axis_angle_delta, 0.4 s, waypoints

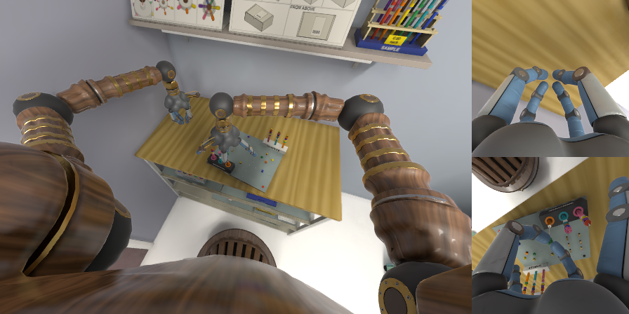R 505 140 996, 0 0 -100, 99 14 0, 9, tips 0 -14 162, 132 0 169, 0 15 162, -132 0 169. L 715 444 961, 0 0 -100, -32 -95 0, 19, tips 0 20 179, 20 0 179, 0 -19 179, -19 0 179. Base. Camera 106 17 1618, 53 10 -84, 19 -98 0

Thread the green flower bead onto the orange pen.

right position: 0.0 0.0 -1.9; rotation: 0.06 -0.02 1.00 0.6; gripper: 0.5; thumb: 0.0 0.1 -0.1; index: 0.0 0.0 0.0; middle: 0.0 -0.1 -0.1; ring: 0.0 0.0 0.0
left position: 0.0 0.0 0.0; gripper: 1.9; index: 0.0 0.0 0.0; middle: 0.0 0.0 0.0; ring: 0.0 0.0 0.0
base: 0.0 0.0 0.0
